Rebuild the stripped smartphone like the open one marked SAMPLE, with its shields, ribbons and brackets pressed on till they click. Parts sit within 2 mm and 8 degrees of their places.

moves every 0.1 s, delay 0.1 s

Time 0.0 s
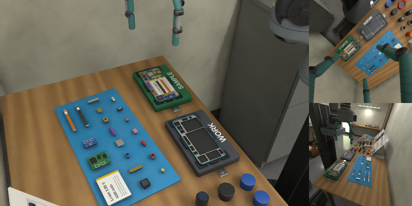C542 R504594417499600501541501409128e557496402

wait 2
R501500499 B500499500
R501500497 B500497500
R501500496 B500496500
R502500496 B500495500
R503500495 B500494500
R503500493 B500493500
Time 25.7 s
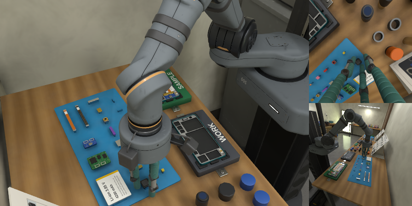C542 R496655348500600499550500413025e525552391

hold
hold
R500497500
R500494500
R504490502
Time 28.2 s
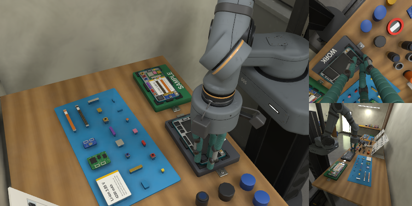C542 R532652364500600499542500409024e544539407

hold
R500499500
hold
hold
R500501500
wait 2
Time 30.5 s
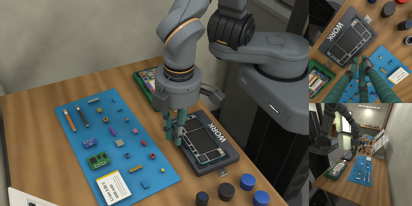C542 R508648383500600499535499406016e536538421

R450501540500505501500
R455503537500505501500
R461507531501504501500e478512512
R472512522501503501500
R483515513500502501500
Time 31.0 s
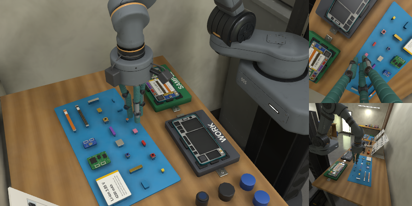C542 R483650402500600500527500404016e524543428

R493514505
R498511501
R500506500
hold
hold
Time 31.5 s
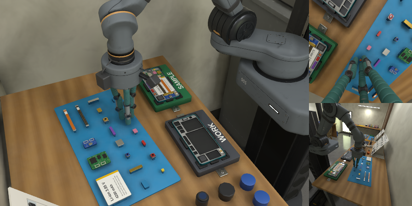C542 R480656404500600500525500403016e521545428

hold
R500499499
R500498499
R500499500
R500501500
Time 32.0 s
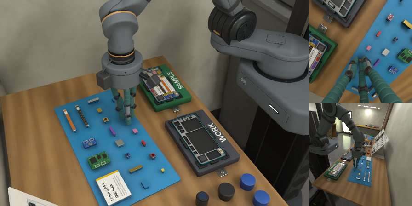C542 R480655404499600499525500403016e521545428

hold
hold
hold
R500500500501500500491
hold
R500500500500500500500
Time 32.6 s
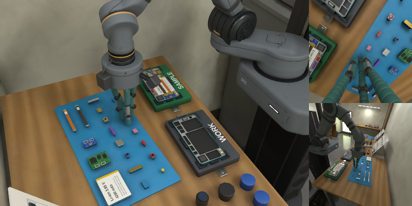C542 R480656404500600500525500403009e521545427

hold
R500498500
R500495500500500500497
R503490497
R509486493500501500500
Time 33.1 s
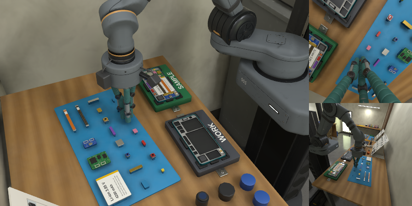C542 R481653404499600500525500403007e522544428

R520484486
R530486478500502500500
R539490471500502500500
R546495465500503499500
R551498462500503499500
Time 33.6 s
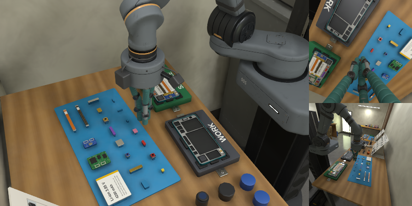C542 R498647391499600500522500402007e534539425

R553500460500503499500
R551502462500503499500
R545506467499503499500
R534508475
R520508485
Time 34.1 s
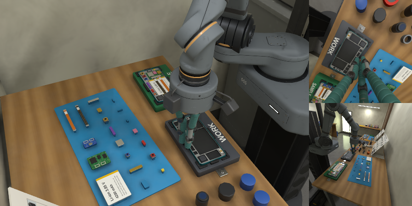C542 R524649373499600499517499401007e543537415

R510507493
R503504498
hold
R499500500500501500500
hold
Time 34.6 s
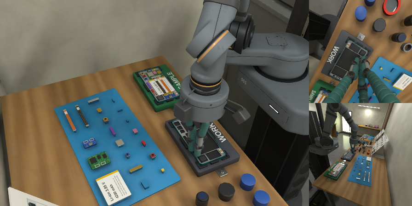C542 R526651371500600499516499401007e543538413

hold
hold
R500502500
R500504500
R500503500
hold
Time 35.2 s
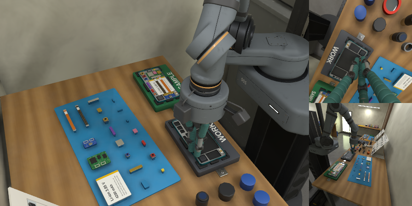C542 R526652371500600499516499401007e543538412

hold
R500500500499501500504
hold
R500500500500500500500
hold
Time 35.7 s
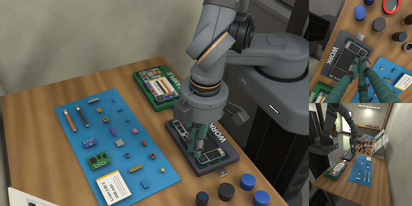C542 R526652371500600498515498401011e543538413

R500498499
R500494500
R498492499500503500500
R495493497500507500500
R491495495500514500506
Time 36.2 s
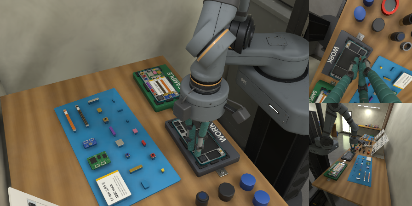C542 R526650371500600498514498401011e543537414

R485498492500523500500
R480499490501530499500
R477500488501536500500
R475501487500539500500
R474500487500540500500
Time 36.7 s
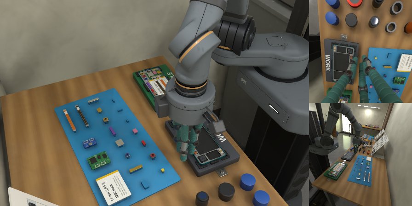C542 R516648366500600499461500408017e538540407

R474502487500539501500e486509488
R477506488500535501500
R483510492500526501500
R490513495500516501500
R495513497500508501500
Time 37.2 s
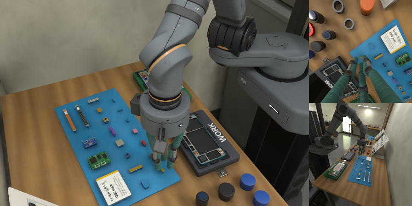C542 R505652360500600500415500447017e531545400

R498510499
R500506500
hold
R500500500
hold
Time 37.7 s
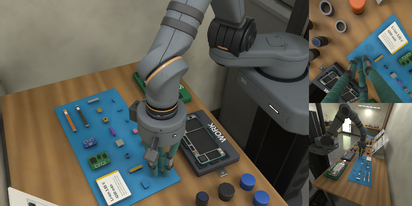C542 R504655359500600500413499450017e530546399

hold
R500499500
hold
R500500500
R500501500
hold
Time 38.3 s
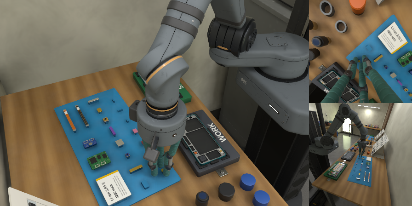C542 R504655359499600500413499450017e530546399

R500501500
hold
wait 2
R500500500500500500491
hold
hold
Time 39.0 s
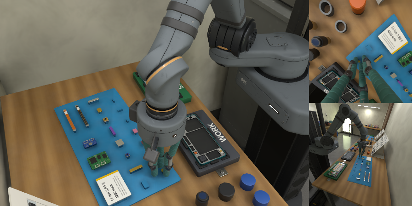C542 R504656359499600500413499450011e530546399

hold
hold
hold
R500498500
R500494500
R502489505
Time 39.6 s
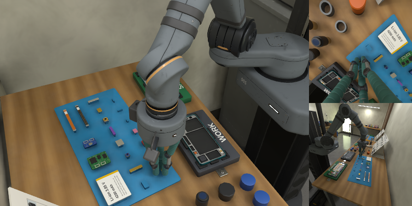C542 R504654359499600499413499450009e530545399

R506486513500501500500
R513485525500502500500
R519486538500503500500
R525490550500503499500
R529495557500503499500
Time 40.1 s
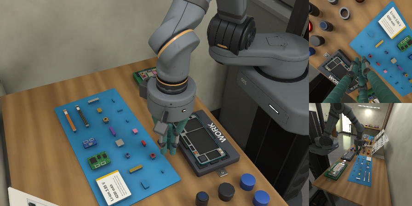C542 R511647375499600499411499454009e538538416

R529501558501504499500
R528505556501504499500e520494545
R522508544501503499500e514498536
R515509530e507501521
R508507514
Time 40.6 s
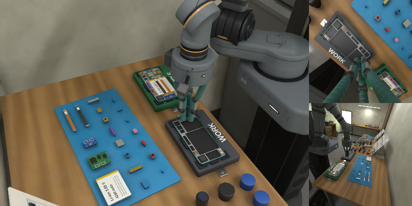C542 R523650401499600499409498458009e548535437

hold
R500501501
hold
R500500500
hold
hold
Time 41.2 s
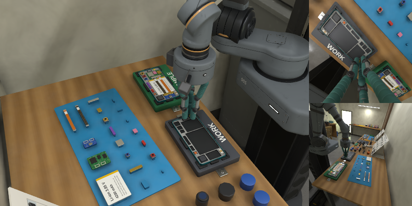C542 R524651402500600499409500458009e548535437

hold
R500503500
R500505501
hold
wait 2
R500499499
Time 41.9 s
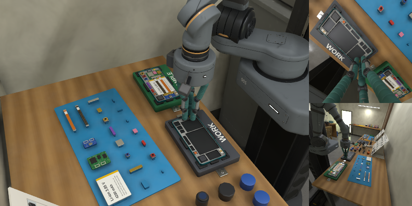C542 R524652402500600499409500458009e547535436

hold
hold
R499501500e500502503
hold
hold
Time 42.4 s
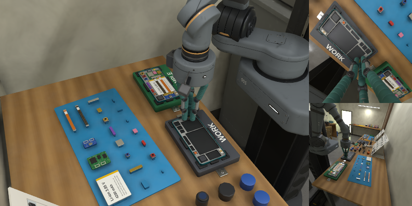C542 R524652402500600500409499458009e547536437

hold
hold
hold
R500499500
R500499500
hold
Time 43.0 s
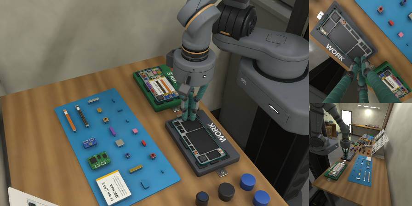C542 R524652402500600499409500458009e547536437

R500501500
hold
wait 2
R500500500500500501504
hold
hold
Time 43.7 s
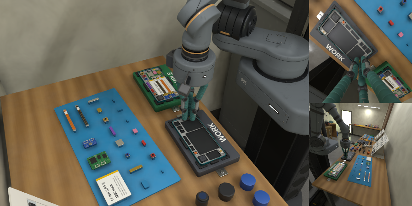C542 R524652402499600499409499458011e547536437

hold
R500499500
R501495500
R496492500
R488492498
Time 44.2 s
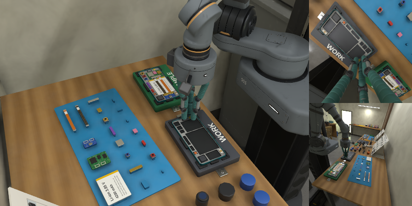C542 R524650402499600499409499458013e548535438

R476494496499499502533
R463497493498498504500
R452499492498498504500e481509493
R444500490498498505500
R437500490497497506500
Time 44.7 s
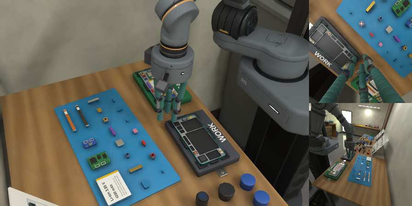C542 R502648398494600496411493456036e540539435

R434500488497497507500
R436502489497497507500
R443504490497497507500
R457507493498498506500
R474511495499499504500
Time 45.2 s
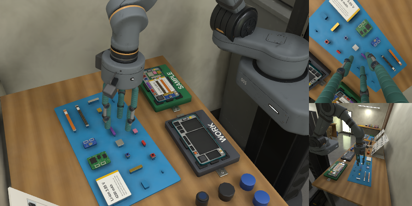C542 R474649393485599491414483452046e526545429

R487513497
R496510499499500502500
R499506500
hold
hold
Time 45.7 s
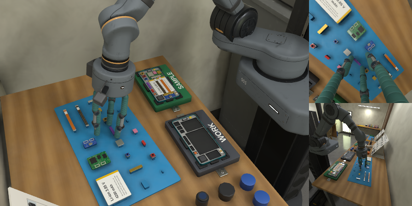C542 R468654392483598490415480452046e521548427

hold
R501499499
R501498499
hold
R500501500
R500502500
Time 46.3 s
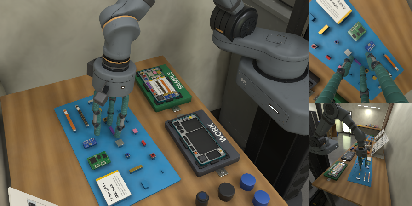C542 R469654391482598490415480452046e521548427

hold
hold
hold
R500500500500500500489
hold
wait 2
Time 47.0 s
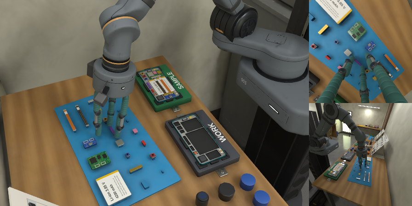C542 R469654391482598490415480452039e521548427

hold
hold
R500498500
R500494500
R503490499
R510486498
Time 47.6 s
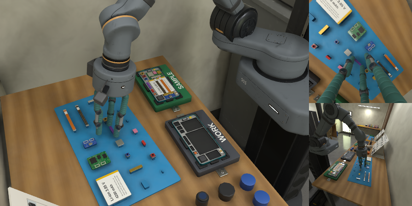C542 R469653391482598490415480452038e522547427

R522485495500501500500
R534486492500502500500
R544490489500502500500
R551495488500502499500
R555499487501503499500
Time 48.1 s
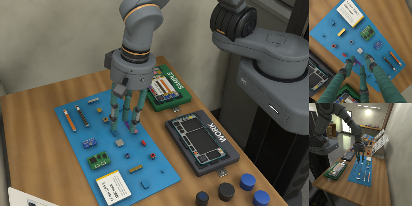C542 R486646388482598490414479454038e536540430

R558501486501503499500
R557503487500503499500
R551506489
R538508491500502499500
R523509494
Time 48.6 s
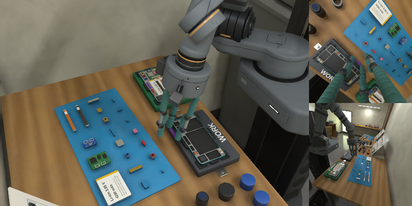C542 R514647382481598491412479458038e547537429

R512507497
hold
R501501500
hold
hold
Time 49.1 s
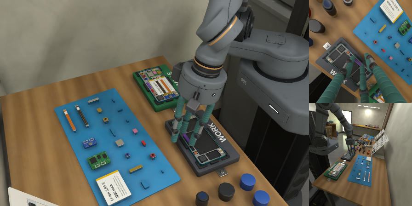C542 R519650381482598491411480459038e548537428

hold
R500502500
R500503500500501499500
R500504500
R500503499500500500500
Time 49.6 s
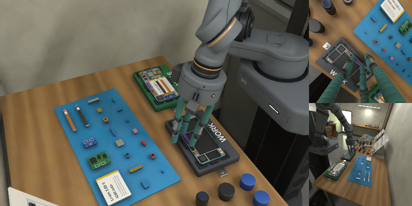C542 R519650381483598491410481460038e547537427

hold
hold
hold
R500500500500500500504
hold
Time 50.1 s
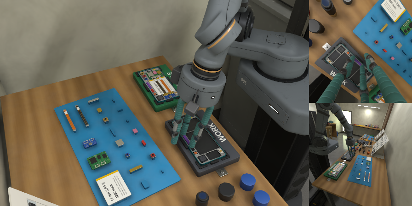C542 R519651380482598491411480460038e547537426

hold
hold
R500498500
R500495500
R495492500
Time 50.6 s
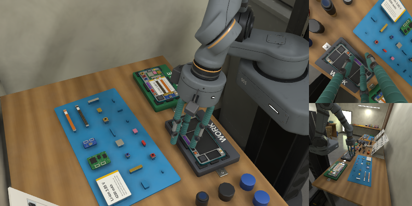C542 R519650380482598491411480460042e547537427

R487492501500499500500
R476495501501497499486
R465498501501496499500
R458502501501496499500
R454506503500496499500
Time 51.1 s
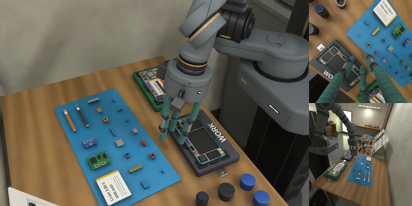C542 R510648381484598492412482456037e544538427

R459510502500496499500e474514492
R471514501500497500500
R485514501
R494510500
R499505500
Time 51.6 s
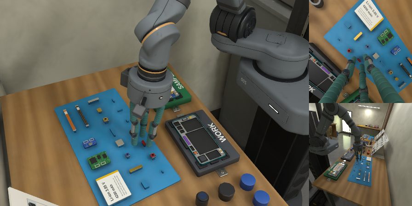C542 R491654381486599492414484451028e531544422

R501502500
hold
hold
R500500500500500500489
hold
